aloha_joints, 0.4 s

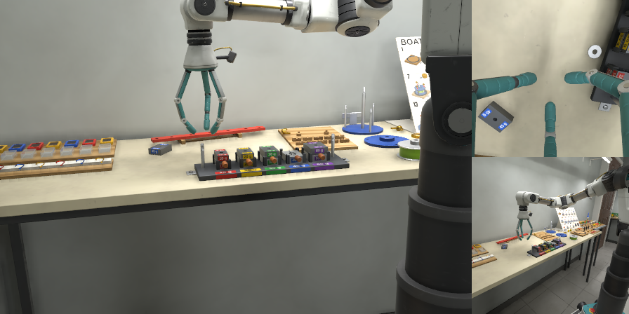R joints 48 52 -51 97 66 -96 -69, 570 -362 76, -1 2 -100, -25 97 2, 42, tips 0 -27 199, 24 14 200, -24 14 199. Torso joints 419. Base. Camera 25 737 342, 37 -89 -27, -92 -38 -3
[0.835, 0.903, -0.886, 1.698, 1.160, -1.678, -1.199, 0.24, 0.000, -0.027, 0.199, 0.024, 0.014, 0.200, -0.024, 0.014, 0.199, 0.419, 0.000, 0.000, 0.000]

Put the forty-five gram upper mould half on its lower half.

[1.081, 0.598, -0.972, 1.055, 1.072, -1.612, -1.257, 0.24, 0.000, -0.027, 0.199, 0.024, 0.014, 0.200, -0.023, 0.014, 0.199, 0.419, 0.000, 0.000, 0.000]
